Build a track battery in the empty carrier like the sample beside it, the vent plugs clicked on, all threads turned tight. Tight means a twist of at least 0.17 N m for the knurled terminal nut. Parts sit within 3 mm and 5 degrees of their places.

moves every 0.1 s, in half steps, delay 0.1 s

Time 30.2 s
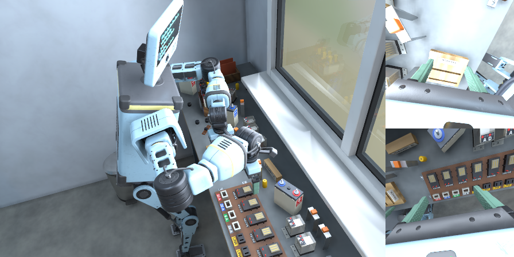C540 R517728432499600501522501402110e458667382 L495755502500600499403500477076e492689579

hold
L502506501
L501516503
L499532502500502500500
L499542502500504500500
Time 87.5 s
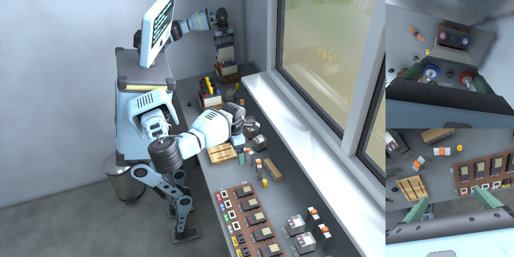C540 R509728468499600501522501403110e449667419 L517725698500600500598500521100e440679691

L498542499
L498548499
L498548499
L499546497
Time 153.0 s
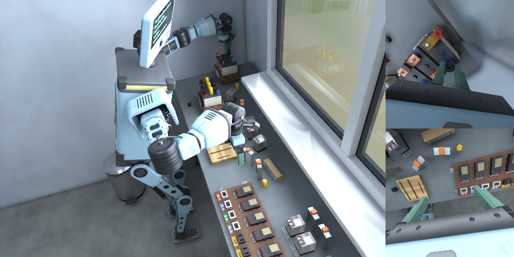C540 R508728468499600501522501403110e449668418 L522737713499600500581501558022e452688684

L504500498500606500500
L503500499500568500500
L502500501499528497500
hold
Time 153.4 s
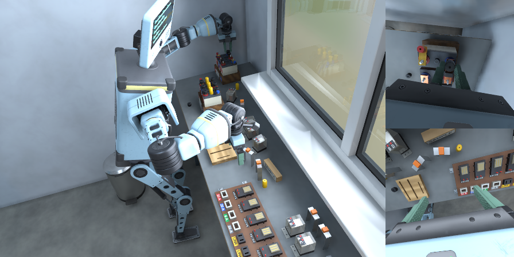C540 R508728468499600501522501403110e449668418 L522737713499600500600501504024e451688685

hold
L502500501500502500510
L502500501500502500508
hold
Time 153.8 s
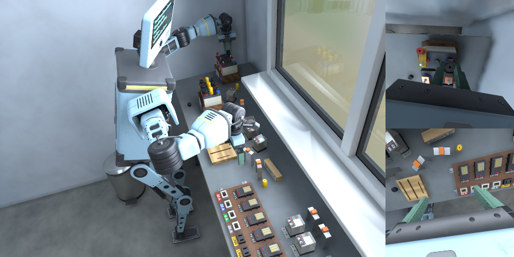C540 R508728468499600501522501403110e449668418 L523737713500600499600500502028e451688685

hold
hold
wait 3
L498490496502496501500
L493478489501492503503
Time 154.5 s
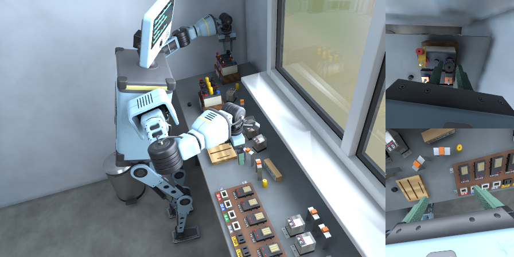C540 R509728468499600501522501403110e449668418 L523737713500600500600500502032e451688685

L477466471501478503500
L459462451500462504500
L443474435501452505500
L435490424502446508500
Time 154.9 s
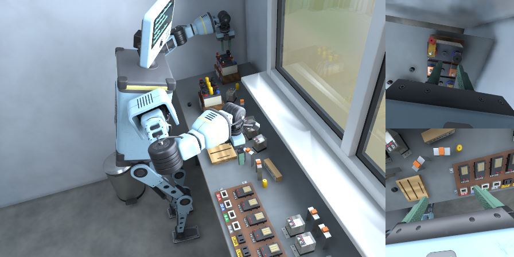C540 R509728468499600501522501403110e449668418 L516730705497600500597503522035e441687692

L430506417502440508500
L427516410504436509500e444506526
L423530408504434509500e449506521
L423540408504432509500
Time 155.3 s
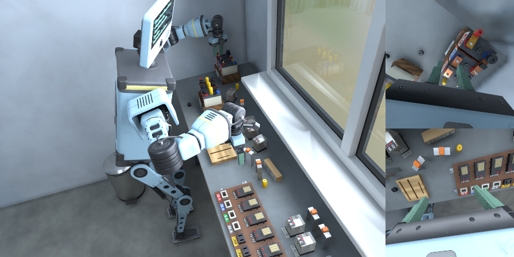C540 R509728468499600501522501403110e449668418 L501732687491600501578506562035e429688697

L427556415507432508500
L434570421508432509500
L445582434508434509500
L458590448508438509500
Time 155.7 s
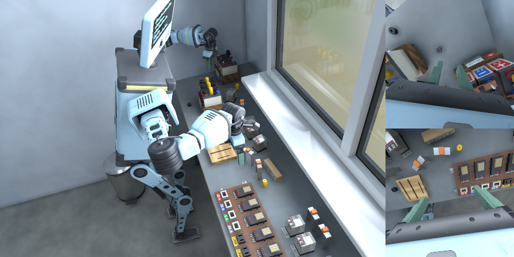C540 R508728468499600501522501403110e449668418 L486744670484599501538505592035e423693699

L472580468508452507500
L485556482505468503500
L495530493502482501500
L499512497
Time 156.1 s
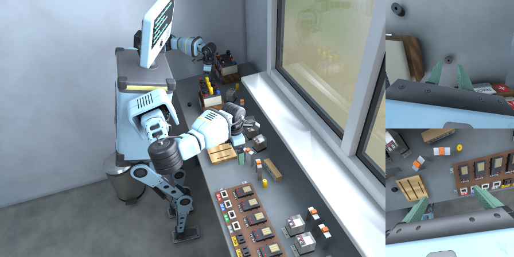C540 R509728468499600501522501403110e449668418 L480759664480598501507501600035e423698699

L500502500500498500500
L500500500
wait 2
L500512500
L498528499
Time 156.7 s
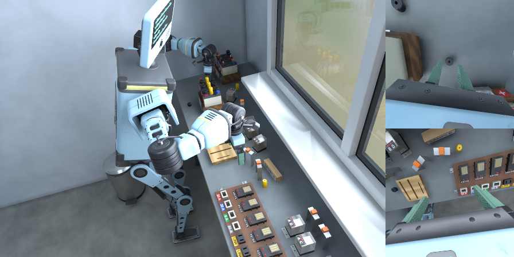C540 R508728468499600501522501403110e449668418 L480760664480598500505501600035e423698699

L497544501
L499552502
L500542500
L500526500e504502498
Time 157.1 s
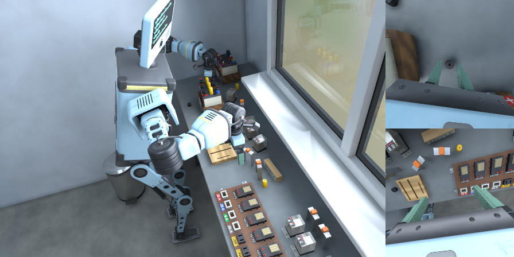C540 R508728468499600501522501403110e449668418 L480768664480598500505501600035e423701698

L500512500
hold
hold
L499500502502500501465
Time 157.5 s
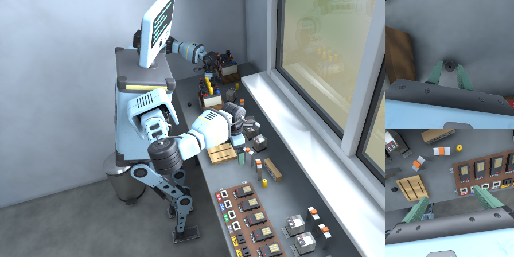C540 R508728468499600501522501403110e449668418 L480772664480598500505501600035e424701698

hold
L500500500500500500500
hold
hold
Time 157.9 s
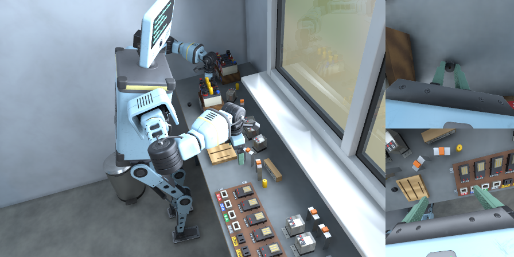C540 R509728468499600501522501403110e449668418 L480772664480598501505500600022e424701698

hold
L500486500
L501466503
L506436510500496500500
L510412519501490498500
